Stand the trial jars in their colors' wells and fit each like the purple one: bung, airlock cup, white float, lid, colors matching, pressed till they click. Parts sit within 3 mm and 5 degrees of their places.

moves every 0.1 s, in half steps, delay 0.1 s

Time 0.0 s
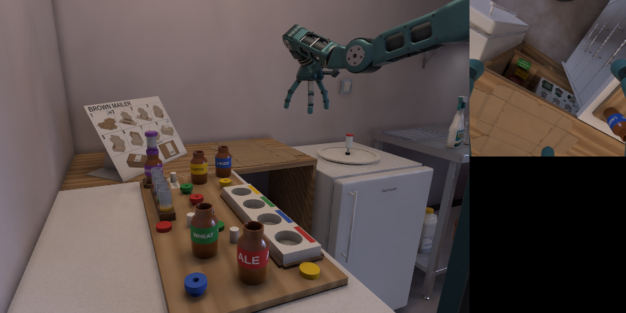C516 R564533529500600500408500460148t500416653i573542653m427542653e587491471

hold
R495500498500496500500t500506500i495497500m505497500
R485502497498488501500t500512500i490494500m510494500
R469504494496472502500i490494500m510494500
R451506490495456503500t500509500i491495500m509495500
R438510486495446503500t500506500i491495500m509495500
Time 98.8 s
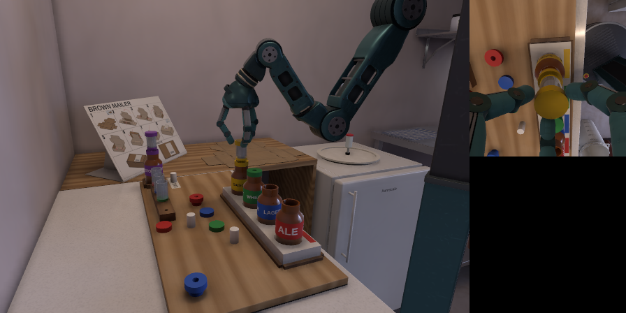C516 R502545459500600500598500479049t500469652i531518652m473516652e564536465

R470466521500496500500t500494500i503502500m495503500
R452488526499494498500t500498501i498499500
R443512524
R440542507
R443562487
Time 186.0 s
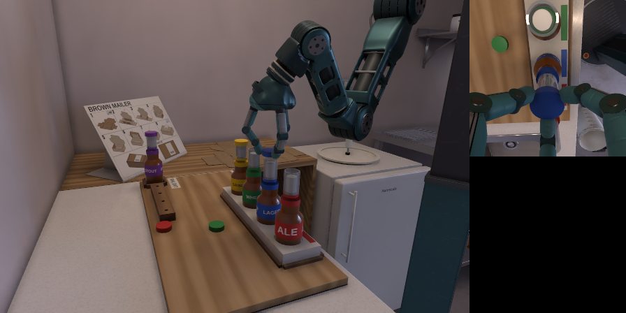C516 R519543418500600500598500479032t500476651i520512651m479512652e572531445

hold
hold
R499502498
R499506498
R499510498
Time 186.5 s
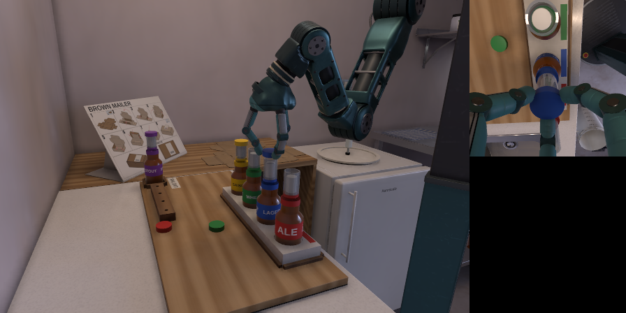C516 R519544418501600500598499479032t500476651i520512651m479512652e572531445

R500510500
R500510500
R500512500
R502512499
R500512500
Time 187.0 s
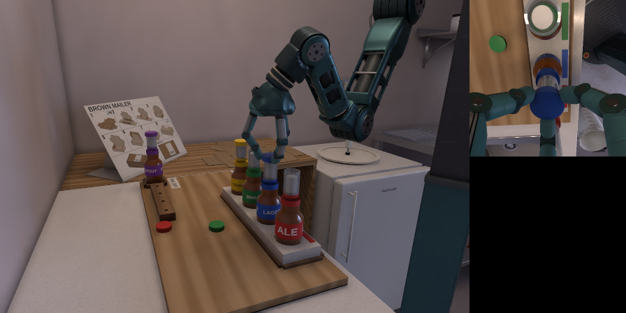C516 R519547417501600500598499479032t500476651i520512651m479512652e574532446

R500510500
R500510500
R500514500
R500518500502500499500
R500522500i471483482m530481481
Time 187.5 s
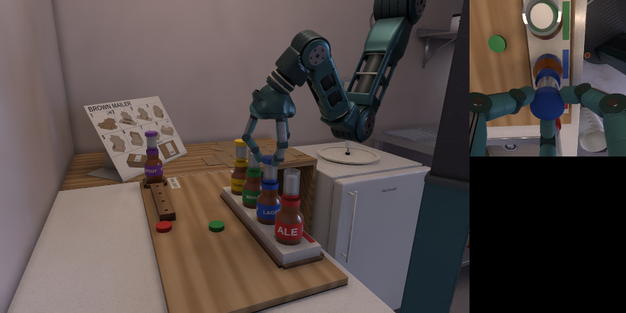C516 R519548417500600499598500479031t500476651i520512651m479512651e574533446

R500526500
R497500499502500499500
hold
Ri470483480m531482480
R500502500
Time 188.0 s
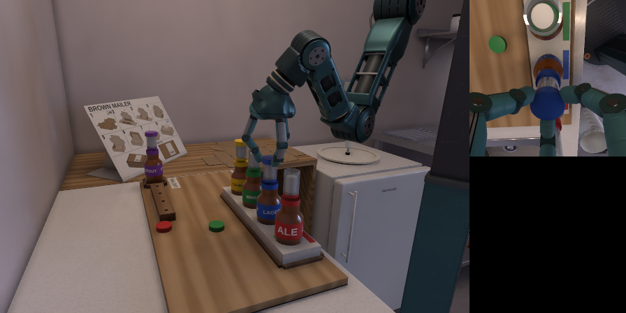C516 R518547417500600500598500479031t500476651i520512651m479512651e574533446

hold
hold
hold
hold
R498498501498500501500
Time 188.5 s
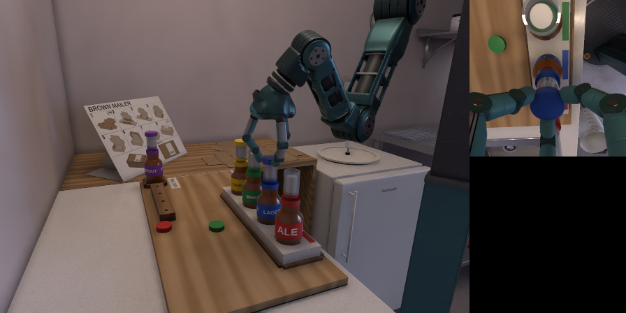C516 R519548417500600500598500479031t500476651i520512651m479512651e574533446

R500496500496500500500
R500496500494500501500
R500496500495500503500
R501500502
R501502502
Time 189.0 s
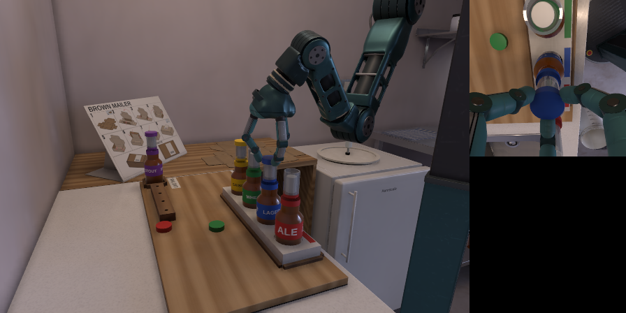C516 R519548417499600496598500479031t500476651i520512651m479512651e575534447

R500502500
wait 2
R500502500
Rt500518492i477487487m524486486
Rt500506498i492495497m509495497
R500504500t500499500i500500501m500500501
Rt500499500i501501500m499500500
Rt500499500i501501500m499501500
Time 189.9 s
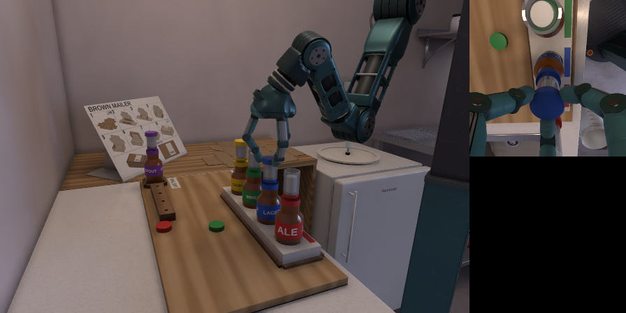C516 R519547417499600496598501479035t500474651i522512652m478513652e575534447

Rt500498499i501501499m499501499
R499500503t500494500i505503500m495503500
R499488503t500490501i510506501m491505500
R500474504500498500500t500492501i509505501m491505500
R495464507500496500500m495503500
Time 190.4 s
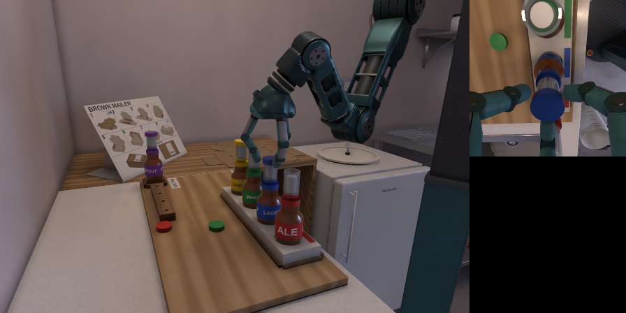C516 R519546417499600496598500479050t500466652i528516652m471517652e574533447

R483466511500496500500i502501500
R459484508
R436508503502498499500
R419536498502500499500
R417560497503502501500
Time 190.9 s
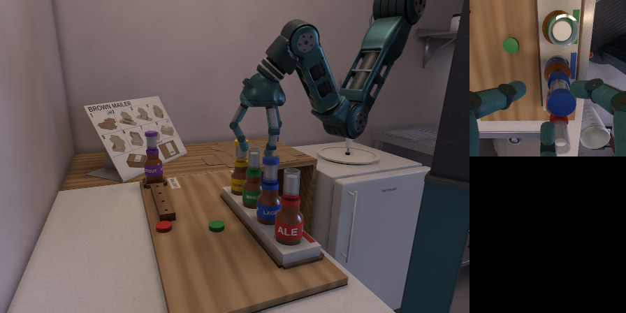C516 R509543419500600497598500482057t500464652i532518652m468519652e566529446

R424580498
R436592498501502502500
R449600502
R458604502501502502500
R468604504
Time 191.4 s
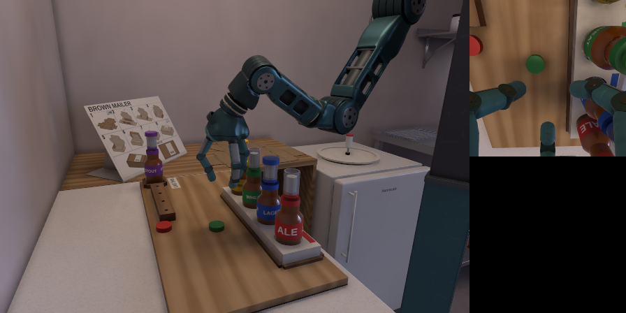C516 R492565419500600499598499481057t500464652i532518652m468519652e563528448

R476600502501502502500
R487584500
R496562500501500502500
R500534500
hold
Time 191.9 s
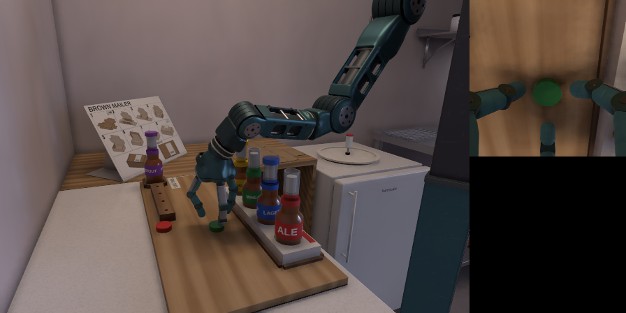C516 R488586419500600500598500479057t500464652i532518652m468519652e562527448

hold
hold
R500510500t500504500i496498500m504498500
R498518501
R498518501
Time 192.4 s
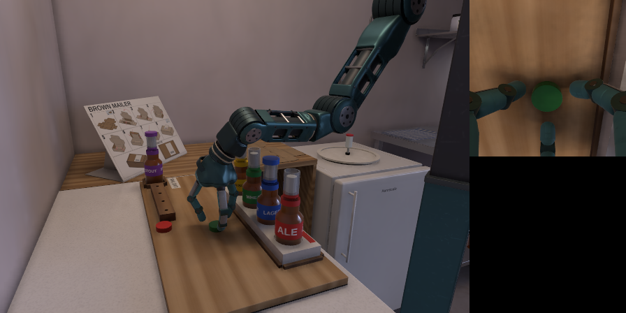C516 R488588419500600500598500480054t500465652i530518652m469518652e562527448

R498514501t500504500i496498500m504498500
Ri496498500m504498500
Rt500504500
Rt500504500i496498500m504498500
Ri496498500m504498500
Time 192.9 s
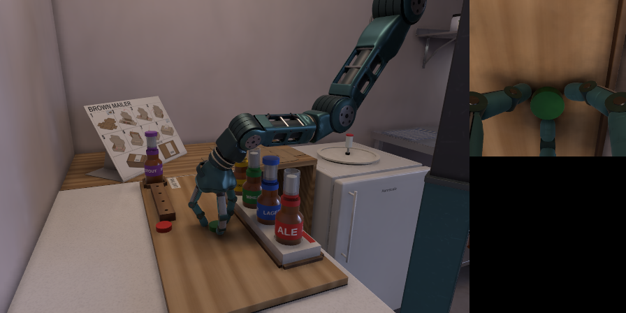C516 R487590419500600500598500480043t500471652i526515652m474515652e562527448

Rt500504500
Rt500504500i496498500m504498500
Rt500499500i496498500m499500500
R500500500t500499500i499500500m501500500
R500488500t500510496i488493494m513493494
